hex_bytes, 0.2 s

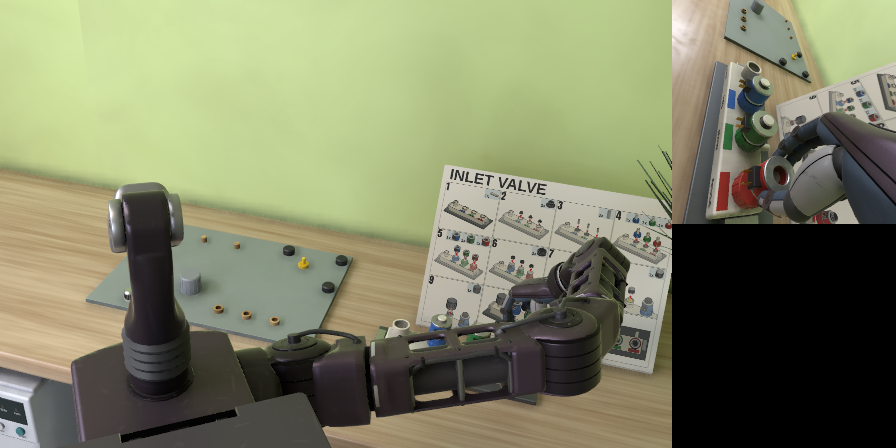R 343 772 989, 0 100 -1, -65 1 76, 28, tips 14 18 104, 20 59 105, 6 59 106, -9 36 47, -18 35 43. Base. Camera 877, 2 51 86, 100 -5 0

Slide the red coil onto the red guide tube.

7FB802883800800800D4E800800800800800800800800800800800800800800800800800800
